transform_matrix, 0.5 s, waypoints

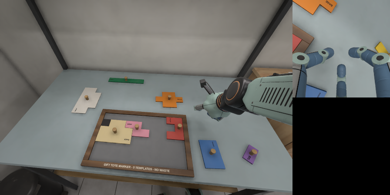R 381 -110 88, 51 -13 -85, -15 -99 7, 32, tips 0 -24 146, 21 12 146, -21 12 146. Base. Camera 81 197 528, 67 -12 -73, -17 -99 0
matrix: 0.848 -0.146 0.510 0.381 -0.090 -0.987 -0.134 -0.110 0.523 0.068 -0.850 0.088; gripper: 0.032; thumb: 0.000 -0.024 0.146; index: 0.021 0.012 0.146; middle: -0.021 0.012 0.146
base: 0.000 0.000 0.000

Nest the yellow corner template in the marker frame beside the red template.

matrix: 0.992 -0.061 0.112 0.431 -0.055 -0.997 -0.057 -0.294 0.116 0.050 -0.992 0.063; middle: -0.021 0.013 0.146
